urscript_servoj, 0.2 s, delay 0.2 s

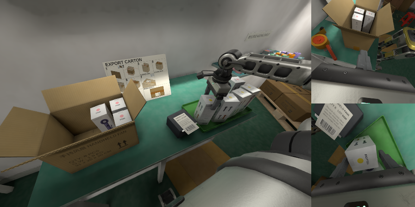R joints 121 90 -126 108 -92 85 -46, 348 -454 163, 0 0 -100, 90 -44 0, 90. L joints 68 77 -62 71 -42 96 -89, 424 396 275, 4 -82 -58, -100 -5 0, 0. Torso joints 426. Base. Head -26 44. Camera 114 -35 522, 65 -31 -69, -43 -90 0
servoj([2.1049, 1.5779, -2.1924, 1.8800, -1.6051, 1.4890, -0.8098]) # right
rq_move(47) # right
servoj([1.1820, 1.3400, -1.0767, 1.2347, -0.7301, 1.6813, -1.5522]) # left
rq_move(255) # left
set_torso([0.426])
set_base([0.000, 0.000, 0.0000])
set_head([-0.4462, 0.7683])

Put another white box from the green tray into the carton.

servoj([2.0969, 1.5773, -2.1959, 1.8789, -1.6083, 1.4764, -0.8106]) # right
rq_move(54) # right
set_base([0.000, 0.000, 0.0002])
